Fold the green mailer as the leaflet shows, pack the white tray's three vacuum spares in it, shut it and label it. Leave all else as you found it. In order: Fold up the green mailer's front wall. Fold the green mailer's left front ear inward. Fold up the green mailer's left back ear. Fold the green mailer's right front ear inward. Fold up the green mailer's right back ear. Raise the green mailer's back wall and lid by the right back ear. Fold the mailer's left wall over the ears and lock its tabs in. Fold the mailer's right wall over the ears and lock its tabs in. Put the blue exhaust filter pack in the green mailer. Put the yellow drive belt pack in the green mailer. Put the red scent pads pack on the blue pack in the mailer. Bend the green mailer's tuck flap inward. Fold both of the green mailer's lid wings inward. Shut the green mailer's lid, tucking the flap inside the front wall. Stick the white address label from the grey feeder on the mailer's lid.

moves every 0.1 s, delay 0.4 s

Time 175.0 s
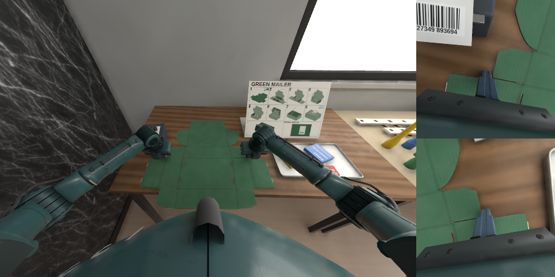C545 R549640354501595531600500499000e594593276 L444640355501595531600500499000e400591277 E500545

R478494488493500500500 L536500447504505489500
R478495488493500500524 L537500447505505489500
R478495487493500500500 L537500447505505488500
R478495487493500500521 L536501447504505488500
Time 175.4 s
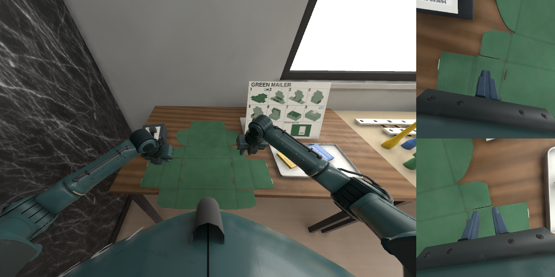C545 R542631350500597523600500499032e591590281 L454633341512593535599489494000e395591271 E500545

R478495487493500500500 L536501447504505489500
R478495487492499500521 L536500447505505489500e500509469
R478494487492499500500 L537499448505505488500
R480495488494500500500e487495510 L534500452504505489500
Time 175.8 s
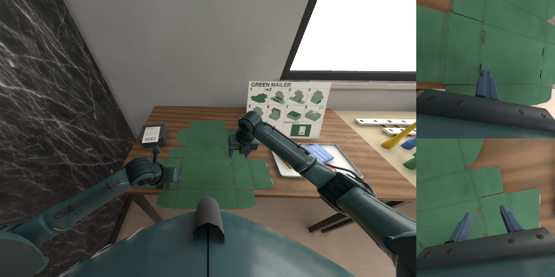C545 R533629345500599513600500499065e585590285 L469633318530587540595474485000e391596258 E500545

R487497493496500500500 L521500469502503493500
R496499498 L507500489
hold
L500500501
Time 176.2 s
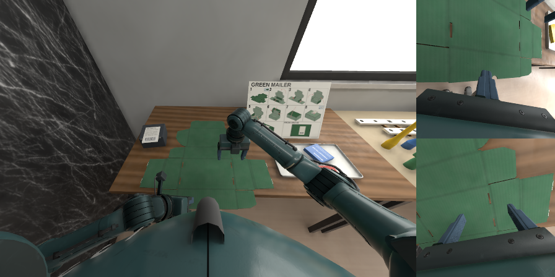C545 R523626340500600502600500499090e577590288 L485633295546578543589460476000e391600244 E500545

R500500500 L500500500
R500503500
R499518499500501500500
R498534498
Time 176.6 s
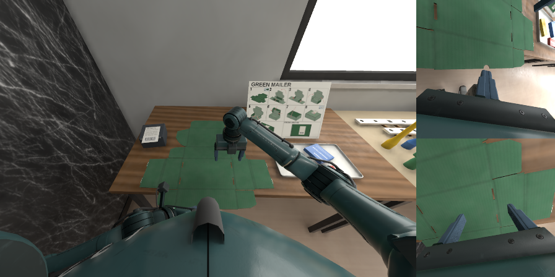C545 R521626338500600500600500499090e576589290 L488633290550575543586457475000e392602238 E500545

R497537498
R498531498 L499504500
R499522499501501500500 L498521500500501500500
R500515500 L497539501
R500511500500500500500 L497538505501501500500
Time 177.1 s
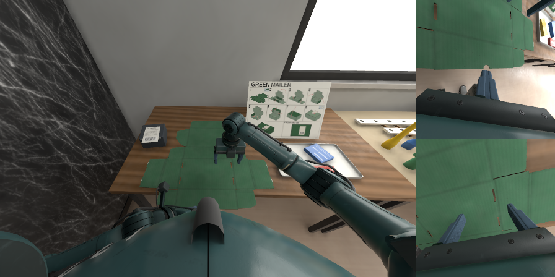C545 R521633338500600500600500499090e575592288 L488633290550575543586457475000e392602238 E500545

R500512500 L499526508
R500513500 L500508509
L500493508
L500484507499500500500
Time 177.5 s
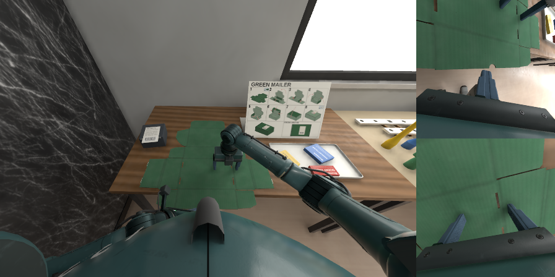C545 R520643338500600500600500498090e574595286 L487642290550575542586457474000e391602236 E500545

L500481509
L500480511
L501481513
L501481516
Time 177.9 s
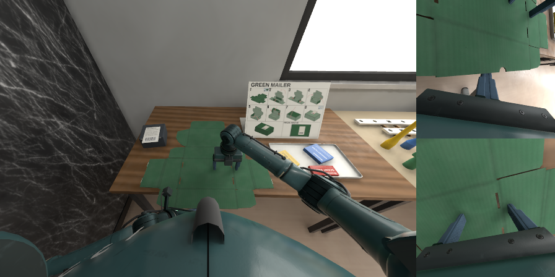C545 R520643338500600500600500498090e574595286 L487647293551575542586457473000e392602238 E500545

L501482518
L499484519501499501500
L497486520e501497518
L496488521499499502500e501496521
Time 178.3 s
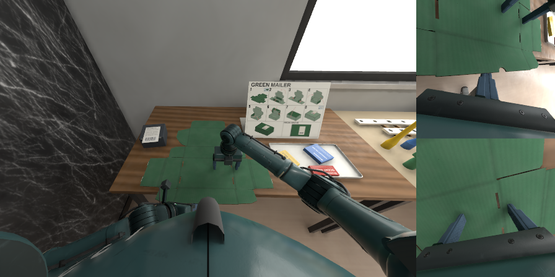C545 R520643339500600501600500497090e574595286 L487640296551576541586457473000e392601241 E500545

L496489523496499502500
L497491524492499502500
L498493525490499501500
L500496525487499500500
